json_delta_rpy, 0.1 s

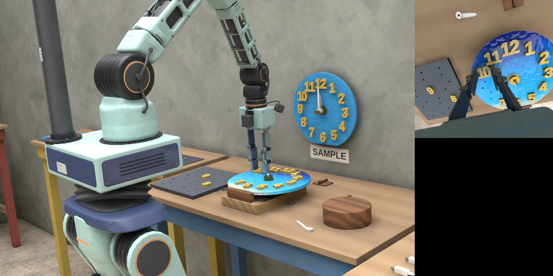R 501 65 79, 0 1 -100, 4 -100 -1, 35. Base. Camera -623 -1126 535, 60 77 -21, 77 -63 -8

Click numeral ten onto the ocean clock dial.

{"arm": {"position": {"x": -0.5, "y": 1.3, "z": 3.1}, "rotation": {"roll": 0.0, "pitch": 0.1, "yaw": 0.0}, "grip": 0.00}}
